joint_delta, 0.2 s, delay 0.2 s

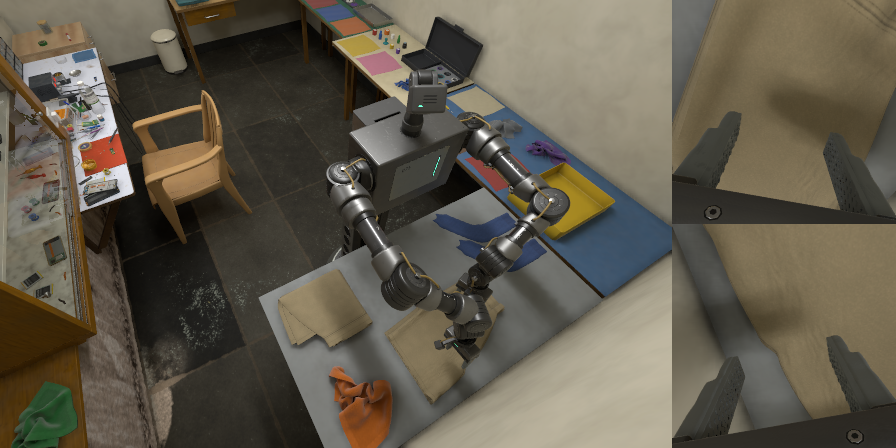R joints 89 8 -118 69 -57 -3 65, 642 -123 866, 22 -1 -97, -97 2 -22, 66. L joints 89 3 -114 90 -65 -7 102, 508 42 866, 10 0 -100, 96 26 9, 66. Torso joints 782. Base. Camera 657 -618 2038, -49 28 -83, 49 87 1

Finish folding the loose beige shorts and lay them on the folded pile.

R524475447504537521376500 L515464485513509514370500
